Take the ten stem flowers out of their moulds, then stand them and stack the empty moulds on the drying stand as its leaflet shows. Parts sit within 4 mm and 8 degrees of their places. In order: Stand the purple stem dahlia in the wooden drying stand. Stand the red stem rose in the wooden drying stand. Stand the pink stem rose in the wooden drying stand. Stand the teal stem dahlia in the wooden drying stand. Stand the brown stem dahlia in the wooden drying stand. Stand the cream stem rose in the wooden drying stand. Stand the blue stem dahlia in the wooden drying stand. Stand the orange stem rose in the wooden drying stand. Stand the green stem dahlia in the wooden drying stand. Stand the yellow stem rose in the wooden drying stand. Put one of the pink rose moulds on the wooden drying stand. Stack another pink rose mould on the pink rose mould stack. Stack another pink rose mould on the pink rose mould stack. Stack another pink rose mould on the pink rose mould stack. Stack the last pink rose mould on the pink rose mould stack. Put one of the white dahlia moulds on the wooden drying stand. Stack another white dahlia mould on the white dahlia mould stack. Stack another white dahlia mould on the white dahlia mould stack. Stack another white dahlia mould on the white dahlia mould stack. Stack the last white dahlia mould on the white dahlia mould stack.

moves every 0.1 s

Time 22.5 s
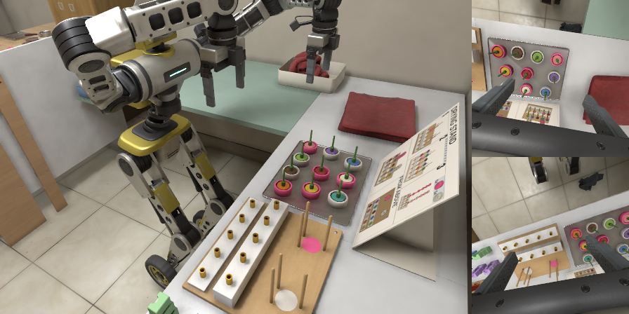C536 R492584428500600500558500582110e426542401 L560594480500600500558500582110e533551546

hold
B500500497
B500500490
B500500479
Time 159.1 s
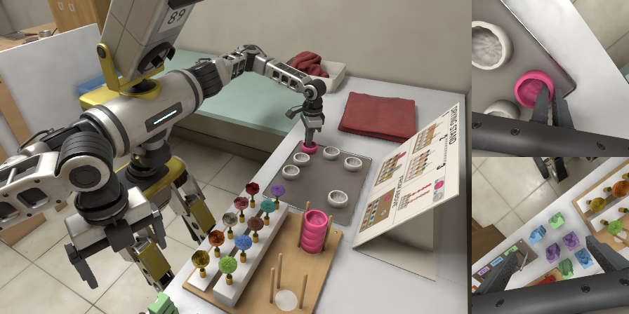C536 R452612329500600500580500560110e385578312 L562667493500600500493500600008e507599538

L500482497
L498475485500502500500
L497473472500505500500
L496476461500507500500
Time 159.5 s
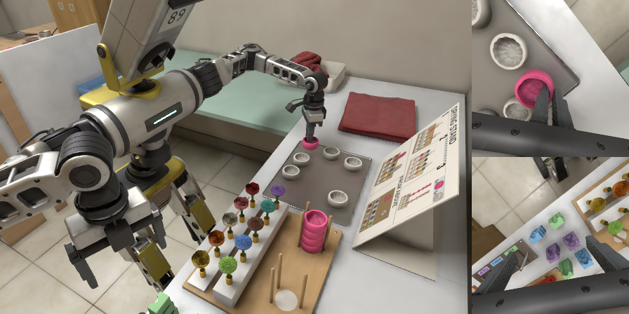C536 R452612329500600500580500560110e385578312 L561658488500600500495500600008e509597537

L495481454500508500500
L495483451500509500500
L495483451500509500500
L495483451500508500500
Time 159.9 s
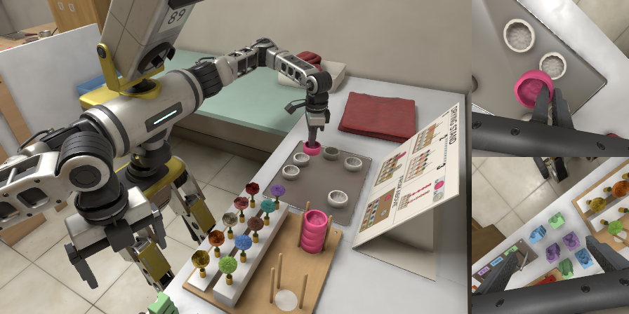C536 R452612329500600500580500560110e385578312 L558649465500600500509500600008e522590528

L494483451499508500500e530479470
L494483451499509501500e529475466
L495483451500509500500
L495483451500508500500
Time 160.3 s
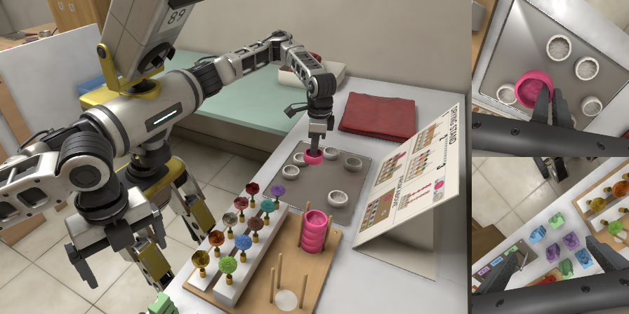C536 R452612329500600500580500560110e385578312 L555641444500600501523499597008e535580512

L495483451499508500500
L495483451499509500500
L495483451499509500500
L494484451500508500500e511483455
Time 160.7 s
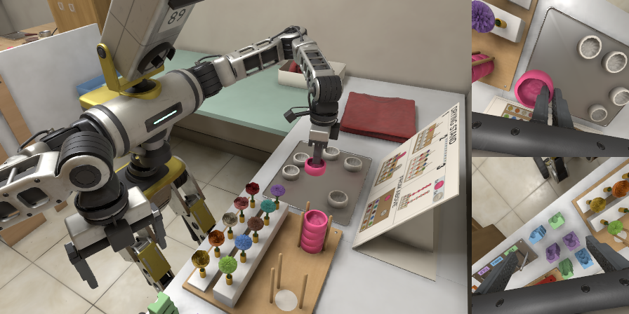C536 R452612329500600500580500560110e385578312 L552634424500600500534500594008e543573493

L494485451500508500500e508485453
L495489450499507500500e505489452
L495493450499506500500e503494452
L495497452500505500500e500496453
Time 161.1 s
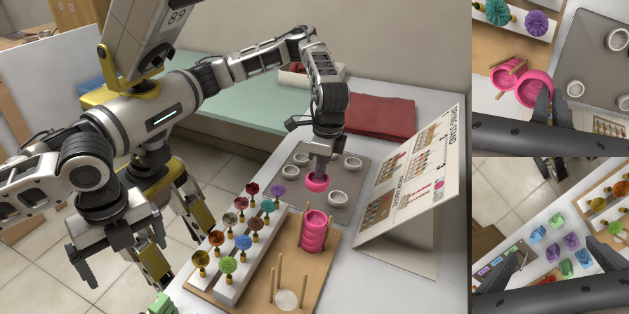C536 R452612329500600500580500560110e385578312 L549629400500600500545500589008e545567471

L495500456500504500500
L497501466499503500500
L498501478
L499500490
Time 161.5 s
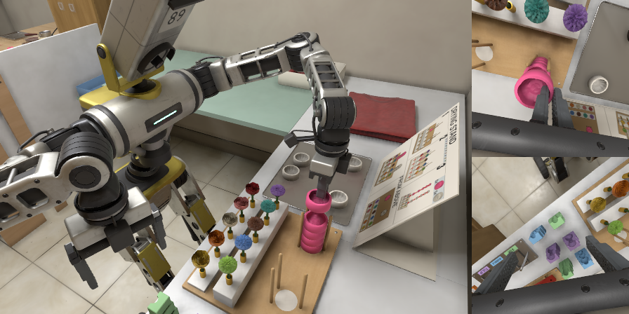C536 R452612329500600500580500560110e385578312 L547629385499600500549500587008e543568456

hold
L500500500
hold
L500501500
L500506501
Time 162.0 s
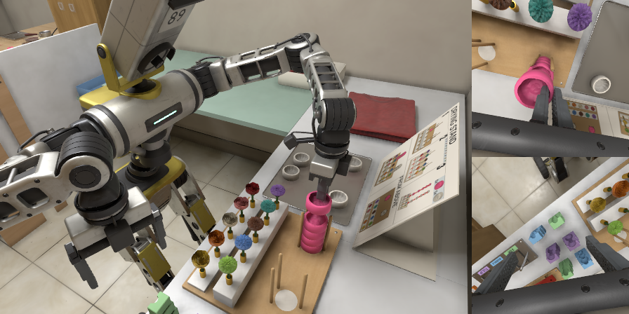C536 R452612329500600500580500560110e385578312 L546629384500600500549500587008e543568456

L500512501500501500500
L501518501
L500519501
L500515500
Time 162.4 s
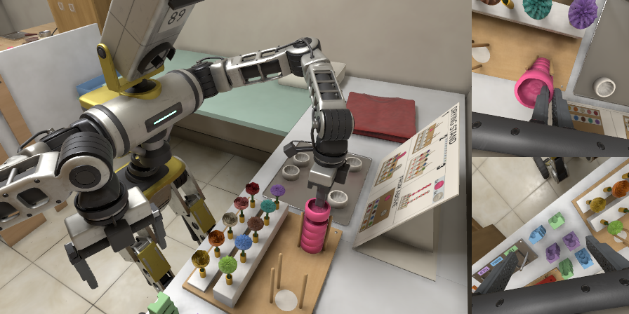C536 R452612329500600500580500560110e385578312 L546636384500600500550500587008e544571456

L500510500500500499512
L500505500
L500502500
hold
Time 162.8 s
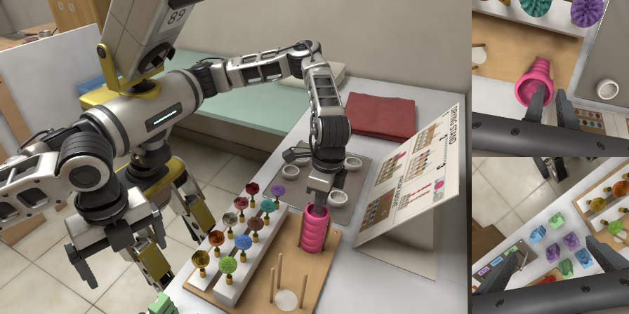C536 R452612329500600500580500560110e385578312 L546639384501600500550500587020e544572455

L500498500
L500490501
L502482503500499500500
L509479515500496501500
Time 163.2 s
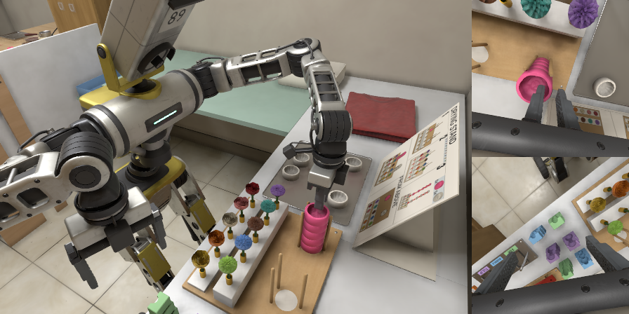C536 R452612329500600500580500560110e385578312 L547635385501600500549500587020e544571456

L517483530500493501500e501491529
L523494540500491500500
L525506543500490500500
L524519542500490500500
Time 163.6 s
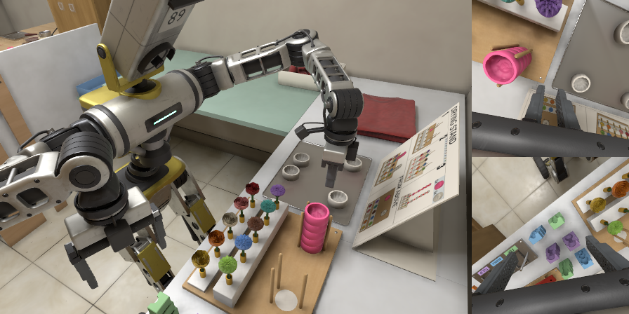C536 R452612329500600500580500560110e385578312 L557632400500600499537501593020e545570471

L522528540501489500500
L520533536501489500500
L519537533500490500500e499514523
L518537530500490500500
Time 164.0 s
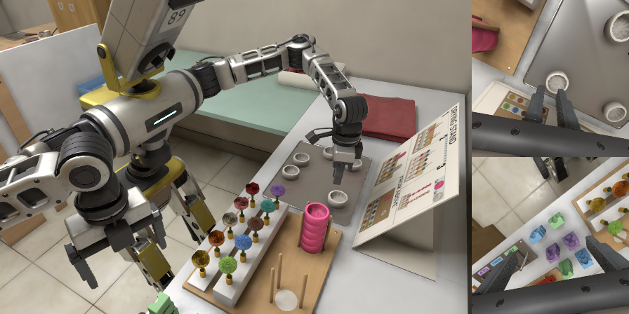C536 R452612329500600500580500560110e385578312 L566646416500600500522500598020e546576484

L515534527500491500500
L510527518500494500500
L505520508
L501511502
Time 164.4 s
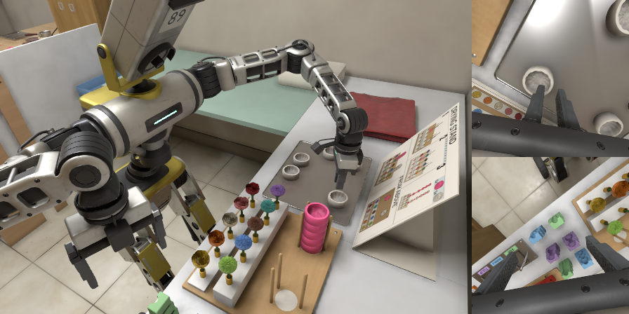C536 R452612329500600500580500560110e385578312 L571658424499600500513500599020e546582488

L500503500500500499500
hold
hold
L500509500
